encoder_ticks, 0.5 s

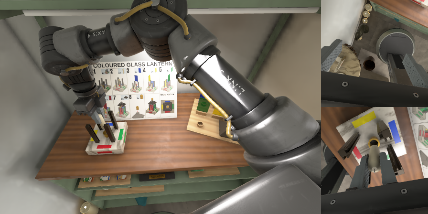R joints 117 -14 -115 70 -68 35 -64, 532 70 152, 0 1 -100, 87 -49 0, 20. L joints -1 144 59 131 -72 60 166, 298 271 407, 16 7 -98, -13 -99 -9, 110. Torso joints 689. Base. Head -21 44. Camera 127 -31 539, 67 -26 -69, -37 -93 0
3380,1883,742,2847,1276,2448,1316,20,2040,3690,2715,3535,1233,2732,3939,110,689,0,0,2048,1804,2545

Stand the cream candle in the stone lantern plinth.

3317,1885,726,2864,1306,2381,1336,0,2040,3690,2714,3535,1232,2732,3938,110,689,0,0,2048,1806,2546
